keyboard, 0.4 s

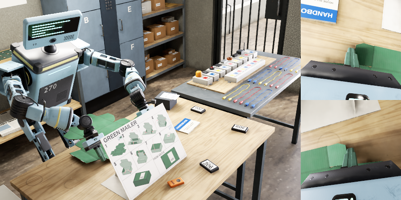R -292 1000 1400, 42 81 -40, -68 -1 -74, 0. L -29 1000 1697, 44 81 -39, -66 -1 -75, 0. Base. Camera 1021, -2 44 90, 100 5 0

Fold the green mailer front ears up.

R> d13 r31 w13 L> a12 r31 s13
